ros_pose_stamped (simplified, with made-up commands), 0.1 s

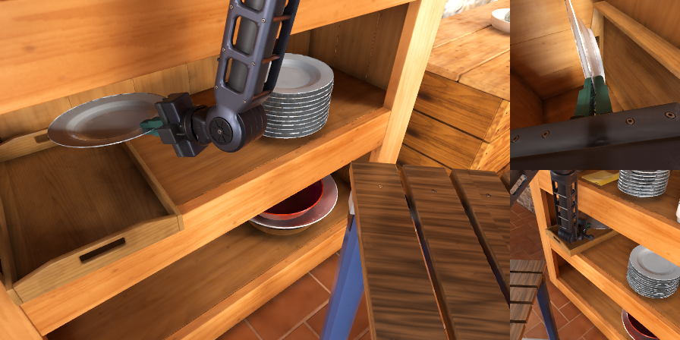R 460 656 173, 37 87 -34, -13 -31 -94, 4. Camera -137 373 567, 77 9 -63, 12 -99 1
pose: {position: {x: 0.4597, y: 0.6559, z: 0.1735}, orientation: {x: -0.800, y: 0.166, z: -0.116, w: 0.565}}
gripper: {position: 0.0039}

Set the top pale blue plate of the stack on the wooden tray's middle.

pose: {position: {x: 0.4210, y: 0.7061, z: 0.1536}, orientation: {x: -0.812, y: 0.145, z: -0.101, w: 0.556}}
gripper: {position: 0.0001}
